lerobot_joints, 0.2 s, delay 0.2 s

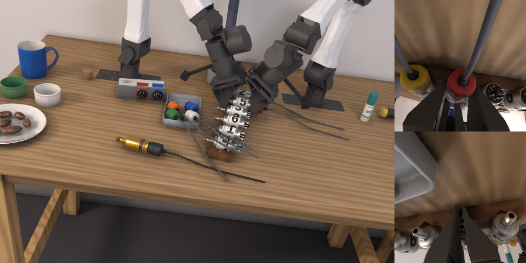R joints 67 0 132 18 85 -10, 182 2 14, 12 48 -87, -98 21 -1, 8. L joints 43 -15 142 32 60 -54, 202 93 28, -11 -57 -81, 98 -22 2, 31. Camera 1296 -109 637, -84 3 -55, -4 99 13
{"right_j1.pos": 66.9, "right_j2.pos": 0.5, "right_j3.pos": 131.8, "right_j4.pos": 18.4, "right_j5.pos": 85.4, "right_j6.pos": -9.9, "right_grip.pos": 10, "left_j1.pos": 43.4, "left_j2.pos": -15.0, "left_j3.pos": 141.9, "left_j4.pos": 32.3, "left_j5.pos": 60.5, "left_j6.pos": -54.2, "left_grip.pos": 41}

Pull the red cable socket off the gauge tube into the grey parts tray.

{"right_j1.pos": 66.9, "right_j2.pos": 0.5, "right_j3.pos": 131.8, "right_j4.pos": 18.4, "right_j5.pos": 85.4, "right_j6.pos": -9.8, "right_grip.pos": 4, "left_j1.pos": 42.0, "left_j2.pos": -15.9, "left_j3.pos": 141.2, "left_j4.pos": 33.8, "left_j5.pos": 58.5, "left_j6.pos": -55.9, "left_grip.pos": 35}
